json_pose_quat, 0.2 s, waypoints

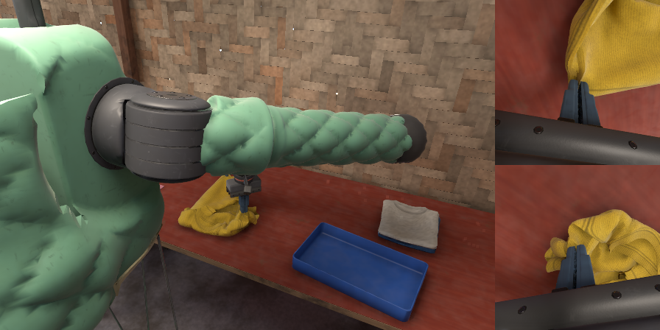R 599 -98 874, 0 0 -100, -76 64 0, 1. L 804 89 863, 0 0 -100, -91 41 0, 2. Base. Camera -329 -599 1644, 77 40 -49, 47 -89 0
{"right": {"position": [0.599, -0.098, 0.874], "rotation": [0.001, -0.422, 0.907, 0.000], "gripper": 0.001}, "left": {"position": [0.804, 0.089, 0.863], "rotation": [0.002, 0.542, -0.840, 0.000], "gripper": 0.002}, "base": [0.000, 0.000, 0.000]}

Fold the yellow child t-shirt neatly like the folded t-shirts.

{"right": {"position": [0.598, -0.086, 0.894], "rotation": [0.001, -0.396, 0.918, 0.001], "gripper": 0.000}, "left": {"position": [0.813, 0.086, 0.877], "rotation": [0.002, 0.513, -0.859, 0.000], "gripper": 0.001}}
